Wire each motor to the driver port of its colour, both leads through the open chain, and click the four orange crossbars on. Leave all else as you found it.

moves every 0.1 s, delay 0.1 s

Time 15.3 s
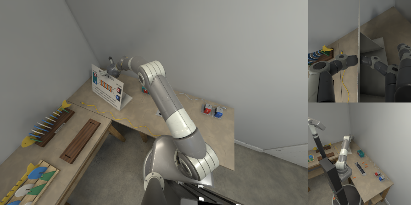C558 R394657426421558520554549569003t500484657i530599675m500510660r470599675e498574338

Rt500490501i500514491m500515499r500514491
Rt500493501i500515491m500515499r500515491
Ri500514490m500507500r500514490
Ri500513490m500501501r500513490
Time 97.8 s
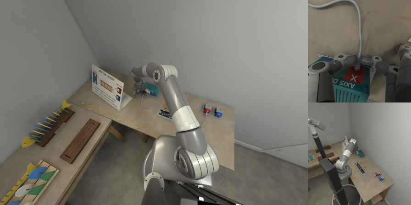C558 R473711410515599494404516524006t500483658i530597676m500512660r470597675e514587350

R502502502
R503502505
R503503505
R503503503
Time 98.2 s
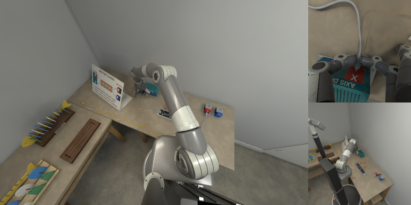C558 R473710411516599493405517526006t500483658i530597676m500512660r470598675e514589350

R503503502
R503504503
R503504503
R503504502
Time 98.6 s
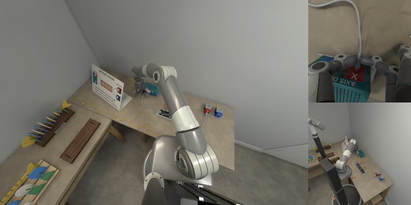C558 R474711412515599493405516526006t500483658i530597676m500512660r470598675e514589351

R503503503
R504503505
R505502508
R506502510
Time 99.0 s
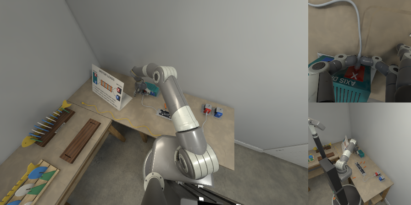C558 R474710413515599493405516526006t500483658i530597676m500512660r470598675e514590351

R507503512
R508503514
R508503515
R508502514
